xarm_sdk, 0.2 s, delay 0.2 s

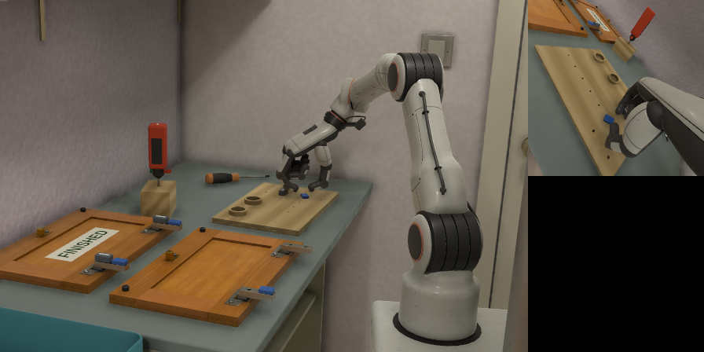R 359 -539 826, 0 0 -100, 97 25 0, 11, tips 24 44 155, 25 90 156, 9 62 105, -14 57 94, -30 55 84. Camera 274 1383 1391, 10 -96 -26, -99 -11 3
arm.set_servo_cartesian([359.1, -538.6, 825.7, 179.9, 0.2, 104.4])
arm.set_gripper_position(66)
arm.move_thumb(24.3, 44.0, 154.5)
arm.move_index(24.6, 90.3, 156.4)
arm.move_middle(8.8, 61.6, 105.1)
arm.move_ring(-14.1, 56.8, 94.3)
arm.move_little(-30.3, 55.4, 84.5)

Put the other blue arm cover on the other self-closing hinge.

arm.set_servo_cartesian([356.4, -530.3, 815.0, 179.9, 0.2, 105.7])
arm.set_gripper_position(68)
arm.move_thumb(24.3, 43.7, 155.3)
arm.move_index(24.5, 89.8, 156.2)
arm.move_middle(8.3, 62.1, 104.8)
arm.move_ring(-14.2, 56.7, 94.2)
arm.move_little(-30.3, 55.9, 84.0)
